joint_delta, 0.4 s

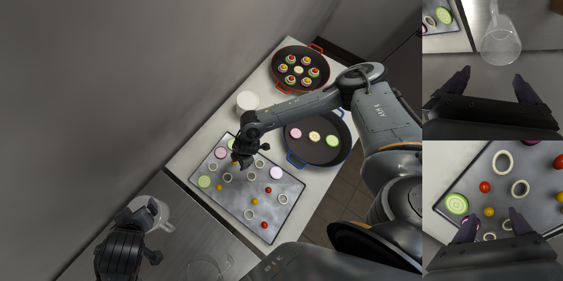R joints 60 53 -106 109 -56 -29 62, 319 -264 1077, 0 0 -100, -98 22 0, 70. L joints -19 -9 -7 144 -48 -106 46, 335 144 1291, 42 0 -91, 0 100 0, 94. Torso joints 786. Base. Head -35 69. Camera 206 -32 1893, 30 -21 -93, -57 -82 0

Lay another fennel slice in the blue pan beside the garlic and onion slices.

R505342510456435485587500 L499501501499500502501500 T501 B500500500 E501500
